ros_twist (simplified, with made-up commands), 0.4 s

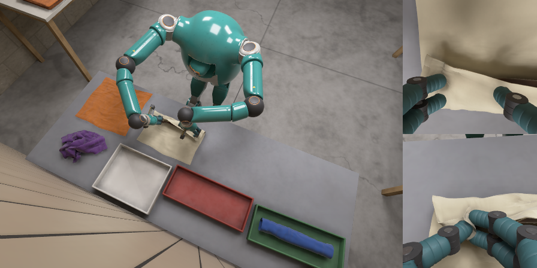R 487 -124 55, -59 0 -81, 0 100 0, 0, tips 0 -6 143, 12 7 145, -12 6 145. L 492 85 71, -15 0 -99, -2 -100 0, 49, tips 0 33 146, 12 -32 147, -12 -32 147. Base. Camera 929 320 1116, -39 -15 -91, -40 91 2

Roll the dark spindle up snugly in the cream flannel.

right_twist: {linear: {x: 0.006, y: -0.003, z: -0.005}, angular: {x: 0.00, y: 0.00, z: 0.00}}
right_gripper: {position: 0.000}
right_thumb: {thumb_x: 0.000, thumb_y: 0.000, thumb_z: 0.000}
right_index: {index_x: 0.000, index_y: 0.000, index_z: 0.000}
right_middle: {middle_x: 0.000, middle_y: 0.000, middle_z: 0.000}
left_twist: {linear: {x: 0.000, y: 0.000, z: 0.000}, angular: {x: 0.00, y: 0.00, z: 0.00}}
left_gripper: {position: 0.049}
left_thumb: {thumb_x: 0.000, thumb_y: 0.000, thumb_z: 0.000}
left_index: {index_x: 0.000, index_y: 0.000, index_z: 0.000}
left_middle: {middle_x: 0.000, middle_y: 0.000, middle_z: 0.000}
cmd_vel: {linear: {x: 0.000, y: 0.000}, angular: {z: 0.000}}
